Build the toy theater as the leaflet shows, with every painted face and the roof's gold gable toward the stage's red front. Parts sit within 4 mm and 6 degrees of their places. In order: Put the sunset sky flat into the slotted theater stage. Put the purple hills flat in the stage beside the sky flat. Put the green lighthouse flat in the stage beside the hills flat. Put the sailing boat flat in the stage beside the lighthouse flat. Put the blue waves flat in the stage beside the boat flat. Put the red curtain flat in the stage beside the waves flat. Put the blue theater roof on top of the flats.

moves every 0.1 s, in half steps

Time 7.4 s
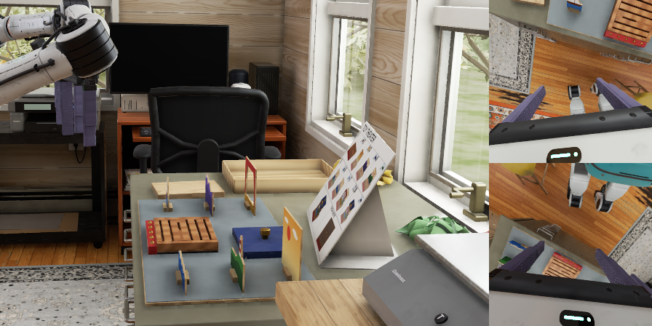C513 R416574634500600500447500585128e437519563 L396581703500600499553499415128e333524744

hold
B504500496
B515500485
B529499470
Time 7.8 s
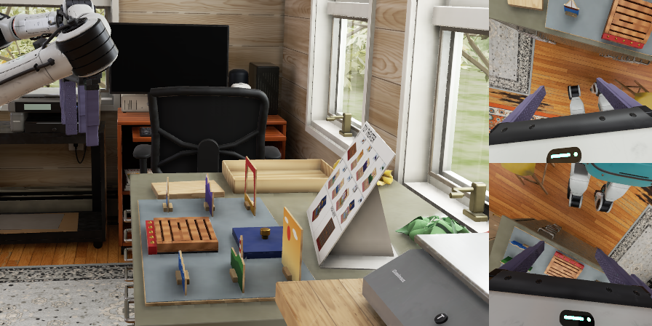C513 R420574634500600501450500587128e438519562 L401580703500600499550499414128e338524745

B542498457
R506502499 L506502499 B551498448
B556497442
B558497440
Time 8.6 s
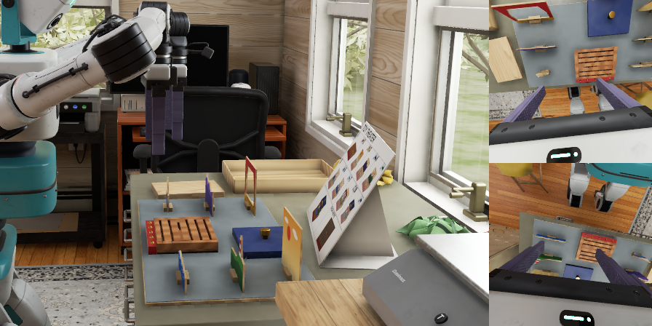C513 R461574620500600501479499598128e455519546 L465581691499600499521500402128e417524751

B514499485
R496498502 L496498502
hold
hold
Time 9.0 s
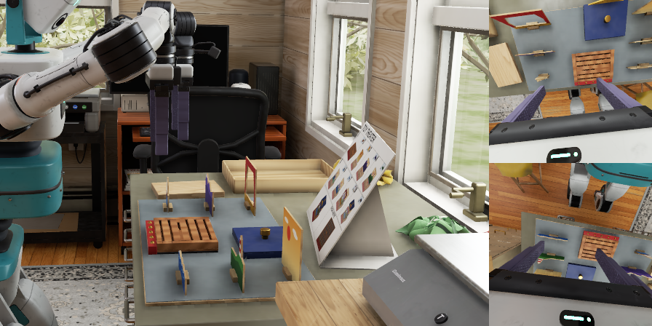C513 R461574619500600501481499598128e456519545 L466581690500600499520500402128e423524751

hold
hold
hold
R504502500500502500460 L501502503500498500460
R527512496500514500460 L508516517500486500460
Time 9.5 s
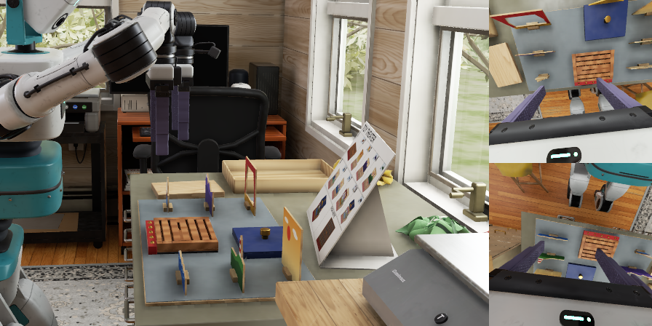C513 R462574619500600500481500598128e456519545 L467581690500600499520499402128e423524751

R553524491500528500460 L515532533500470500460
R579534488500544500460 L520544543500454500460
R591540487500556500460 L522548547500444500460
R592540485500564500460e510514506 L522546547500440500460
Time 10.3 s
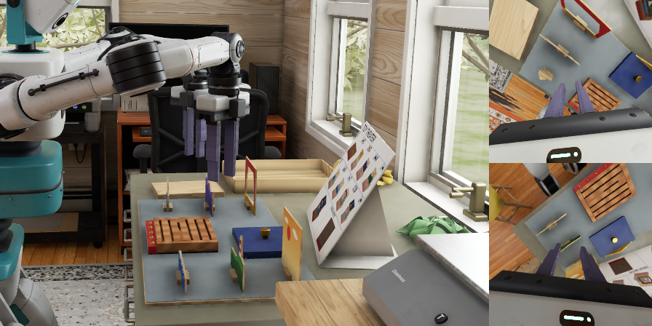C513 R497590614499600500561500579048e461526548 L475599709500600500584500446026e418532758

R586536488498568499500 L518540542500440500500
R589538488498568499500 L520544546500440500500e492512509
R593540488499566497500 L522546547501442498500
R593540488499558497500 L522546547501446498500
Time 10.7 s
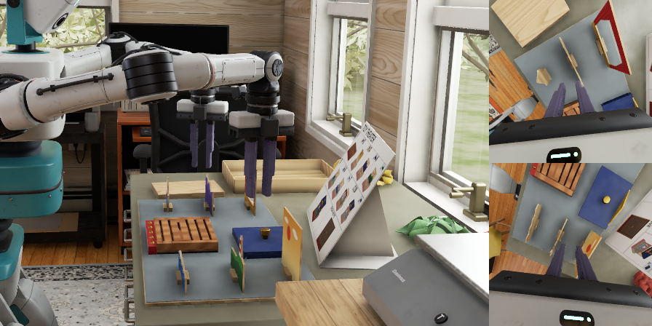C513 R517598611499600500592501539027e466531557 L480609719500600500599500489026e417536760

R586538488499548497500 L521546549500450500500
R566530492499530497500 L517538540500468500500
R544520495 L512526526501486498500
R523508498502502497500 L506512513
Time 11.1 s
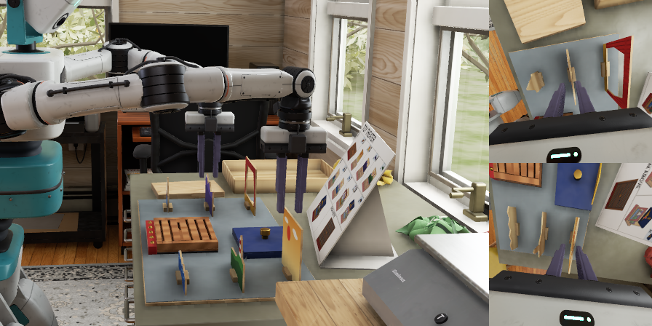C513 R531605608499600499599501516027e470536567 L484617728500600500599500515026e417540761

hold
L500498500500500500500
R500500500498500499500
hold
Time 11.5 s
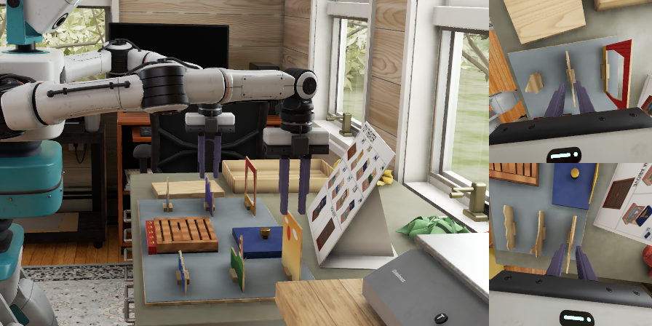C513 R532605608500600500599500516027e470536567 L484618729500600500599500516026e417540761

hold
R502506501
R502516501
R501528503
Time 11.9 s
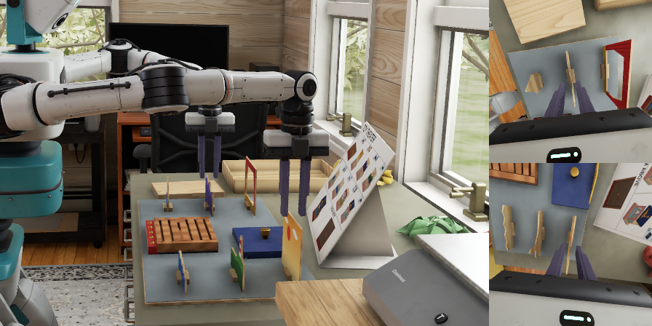C513 R533607608500600500599500516027e470537568 L484617729500600500599500516026e417540761

R500532500
R500528500
R500520500
hold
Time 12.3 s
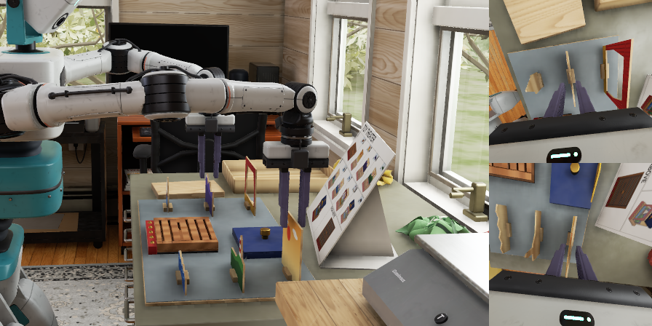C513 R533613608500600500599500516027e470540568 L484617729500600500599500516026e417540761

R500504500
hold
hold
R500500500500500500474
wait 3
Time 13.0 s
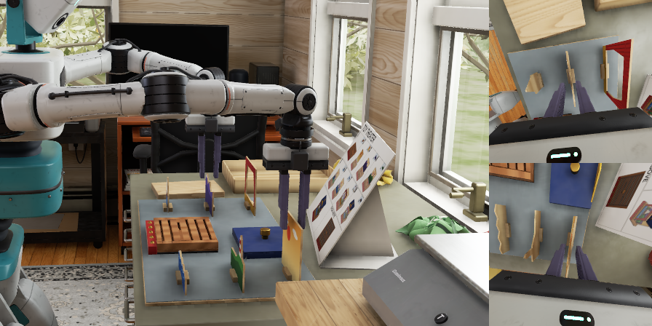C513 R533613608500600500599500516027e470540567 L484617729500600500599500516026e417540761

hold
hold
hold
hold
R500476500
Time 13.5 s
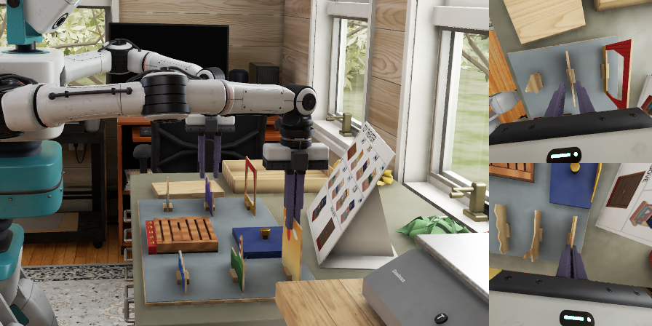C513 R533613608500600500599500516003e470540567 L484618729500600500599500516026e417540761

R497454505
R483446520 L500500500
R468448539e493464503
R455458556e492468505
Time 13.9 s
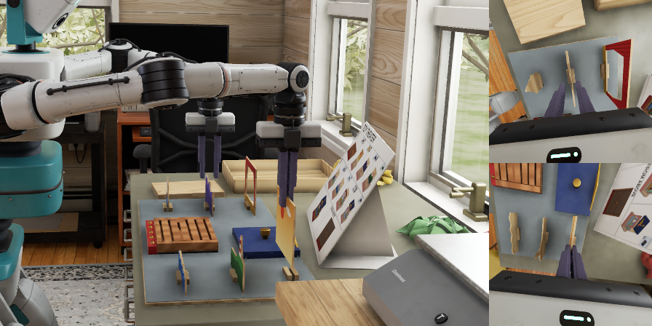C513 R528601614501600500599500516003e469534568 L484618728500600500599500516026e417540761

R444470569502500501500e495474508
R438484575
R439492577
R436498578502500501500
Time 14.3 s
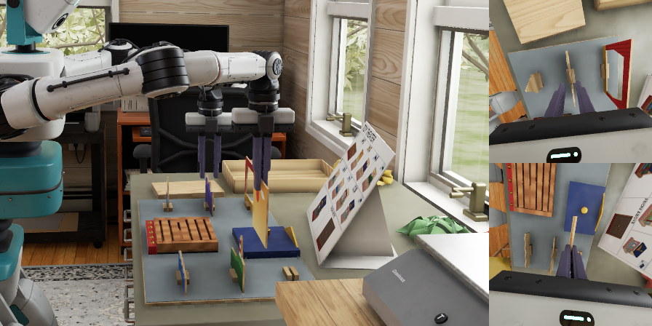C513 R514598631500600500599500516003e469529571 L484618728500600500599500516026e417540761

R436502578
R437506576503500502500
R437508576
R436510575
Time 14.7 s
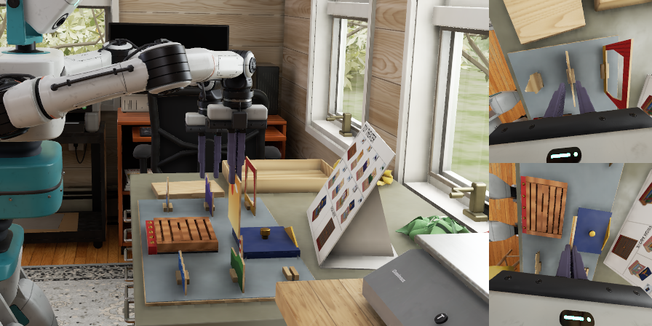C513 R502599646499600502599500515003e469528578 L484618728500600500599500516026e417540761

R437512573
R441516567e496494543
R449520558
R461520542
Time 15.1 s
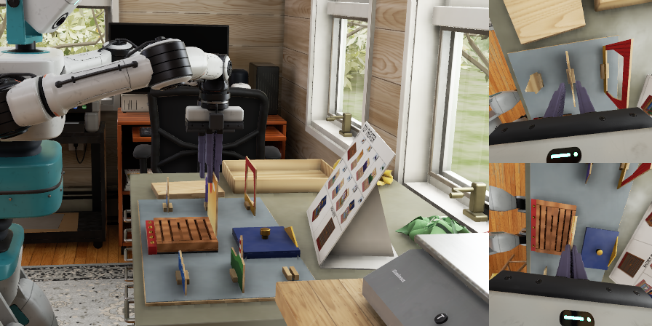C513 R488603662499600501599500516003e468528588 L484618729500600500599500516026e417540761

R476516527
R490508512
hold
R500500500
hold
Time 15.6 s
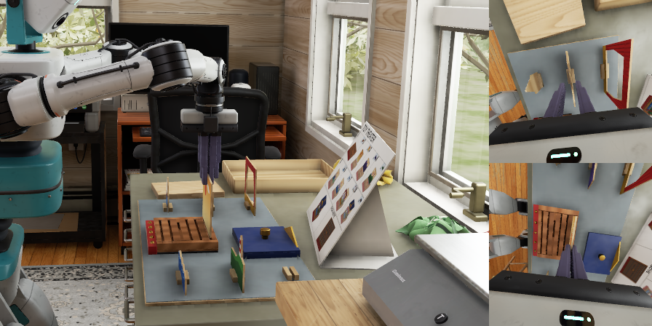C513 R486605665499600502599501516003e468529591 L484618728500600500599500516026e417540761

hold
R499500502501500498500 L501504498
R500500504 L501508498
R501504503 L504510498
R499506502 L504510498
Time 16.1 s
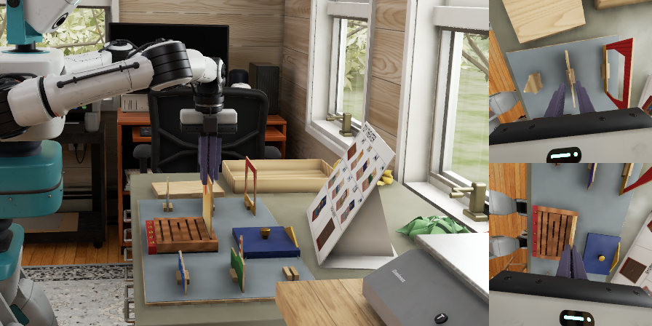C513 R486605665500600502599500516003e468529591 L484619728500600500599500516026e417540760

R500508500 L501510498
R500508500 L500510500
R500506500 L500510500
R500504500498498499500 L500510500
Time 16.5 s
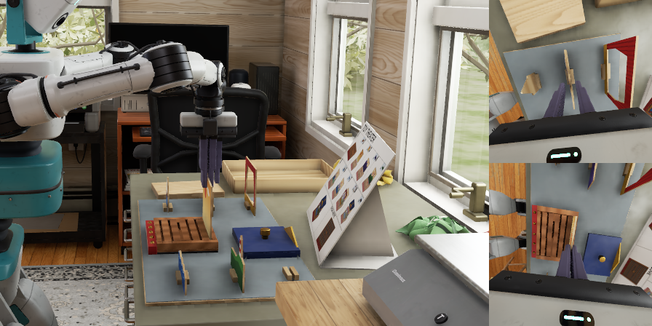C513 R486607665500600502599500516003e469530591 L485621728500600500599500516026e418541760

R500506500496498500500 L500510500
R499508502496500500500 L500510500
R499512502 L500510500
R499512502 L500510500
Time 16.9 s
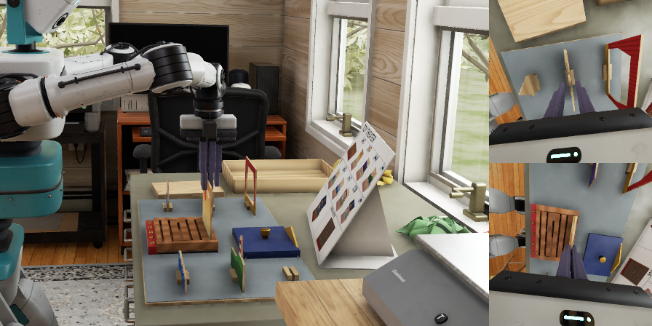C513 R486609666501600500599499516003e468530593 L485624728500600500599500516026e418542760

R499510502 L500510500
R500508500 L500508500
R500506500 L500504500
L500502500
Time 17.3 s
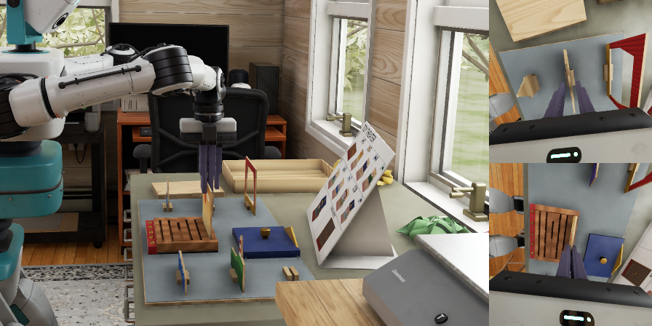C513 R486611666501600500599499516003e469531594 L485625728500600500599500516026e418543760

hold
hold
R500502500500500500523 L500500500500500500474
hold
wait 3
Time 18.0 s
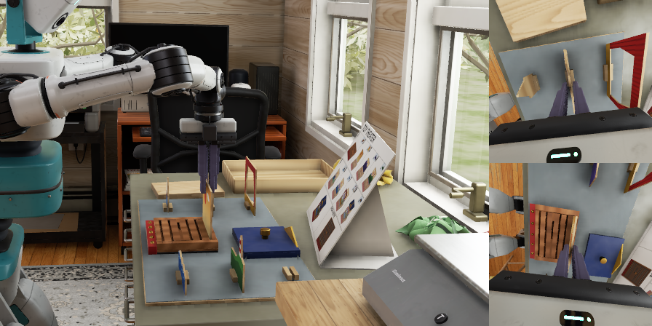C513 R485611666501600500599499516009e469531594 L485625728500600500599500516014e418543760

hold
hold
hold
R500474500
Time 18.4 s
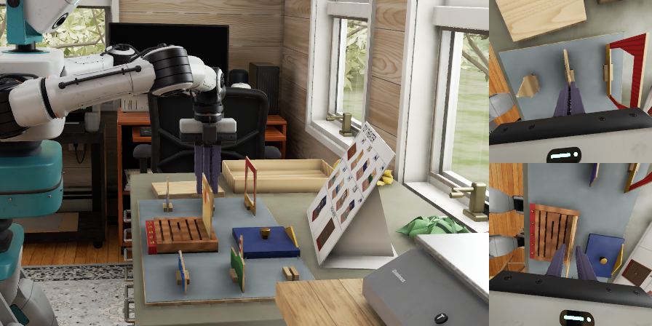C513 R485611666501600500599499516026e469531594 L485625728500600500599500516003e418543760

R501450498 L500496500
R504444486 L498476499
R509452470 L496454495
R517466444 L483444475
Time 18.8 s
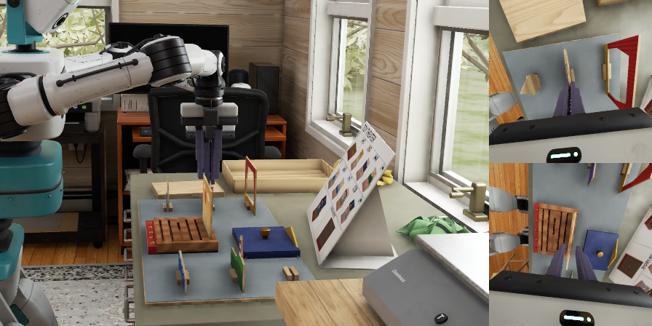C513 R486601664501600500599499516026e468526590 L484622728500600500599500516003e417541761

R523486420 L470448450500500500500e493470500
R527508408 L462460426498500499500e498472496
R529524407501500503500 L459472412e506476490
R526536410 L464486404498500499500
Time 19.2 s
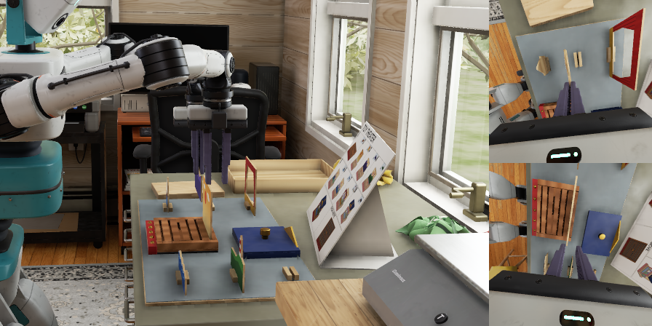C513 R492601644500600501599500516026e468527572 L476611713501600499599499516003e417535760

R525540412 L475496398
R525544412e490516434 L487502394
R524546413 L495506392496502500500
R526546415 L503510395497502498500
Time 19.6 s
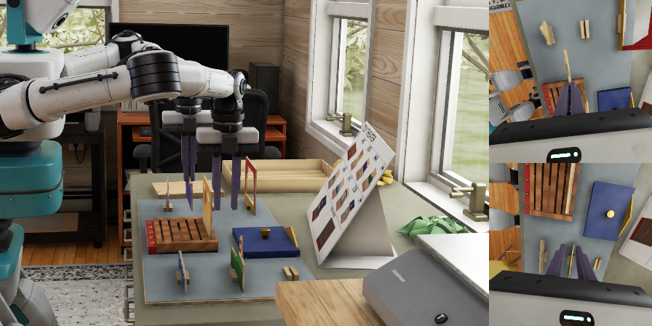C513 R498610624500600501599500516026e466531557 L473611689502600499599498515003e427533750

R525548416 L511512398
R524544421 L522518405
R521540430 L528522418
R514530448 L526520441
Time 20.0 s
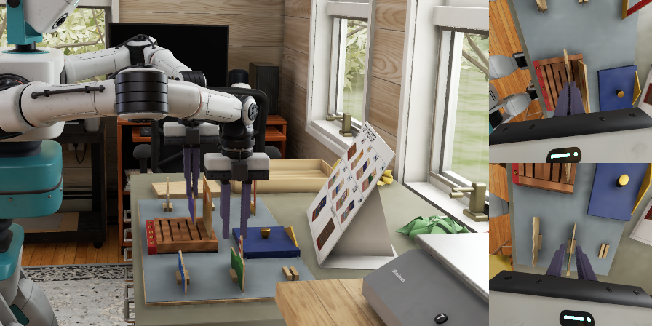C513 R503620607499600501599500516026e462537545 L477615669502600498599498515003e439535734

R511518464 L521516463e517504466
R506508483 L512510484
R500504496
hold
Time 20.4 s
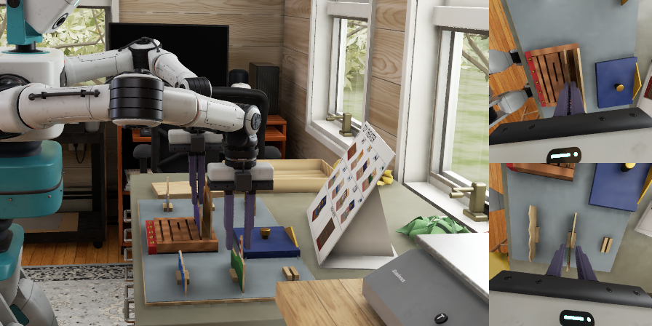C513 R504623602500600501599500516026e461539543 L480617664503600498599498515003e441536729

hold
hold
hold
R502502501 L500500500
R502506501 L502500497498498499500
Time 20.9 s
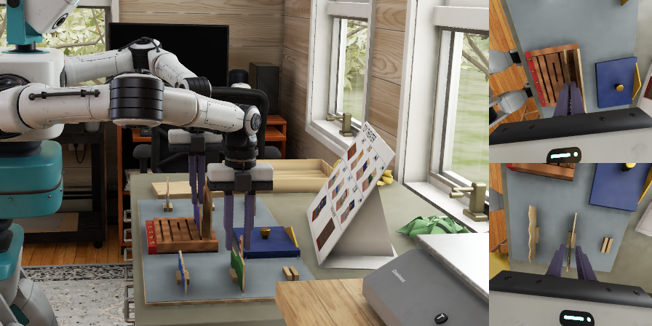C513 R504623602500600500599500516026e461539543 L480617664503600498599498515003e441536729

R502510501 L502502494
R502510501498502499500 L499506497
R502510501 L500508500
R502510501 L502508501
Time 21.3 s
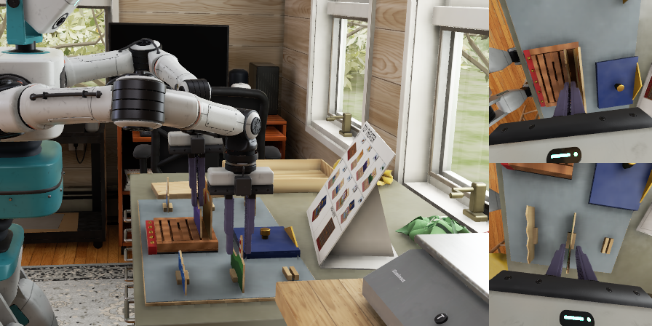C513 R505625602500600500599500515026e462540544 L480618663503600497599497516003e441537729

R500510500 L502506501502500501500
R500512500 L499506502
R500512500 L499506502503500499500
R500510500 L500508500504500500500
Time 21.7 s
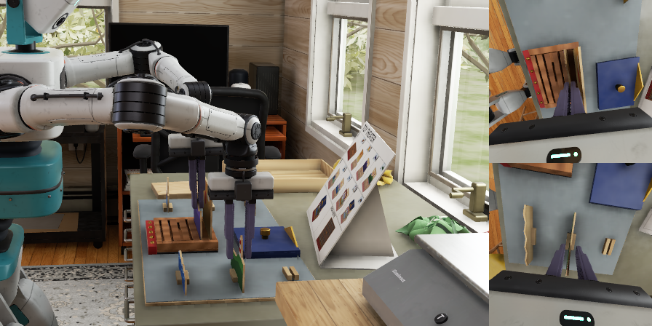C513 R505628602500600500599500515026e462541544 L480620663503600498599497516003e442537729

R500510500 L500510500504500500500
R500510500 L500512500
R500510500 L500512500
R500510500 L500512500
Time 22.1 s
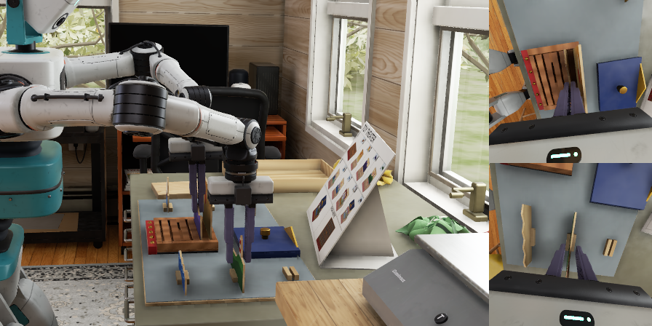C513 R505630602500600500599500515026e462542544 L480622663503600500599497516003e442538727

R500508500 L500508500
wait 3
R500500500500500500474 L499502502500500500510
L499502502500500500507
hold
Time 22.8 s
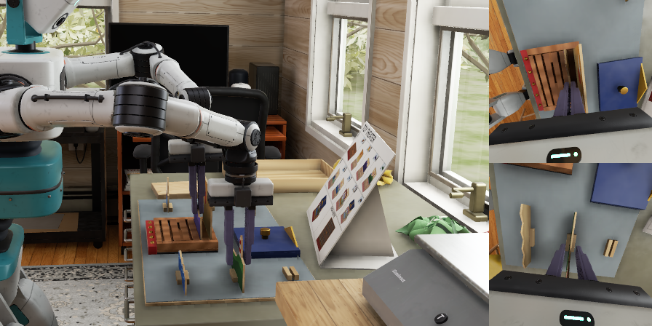C513 R505631602500600500599500515026e462542544 L480623663503600500599497516003e442539727

hold
hold
L501500498
hold
hold
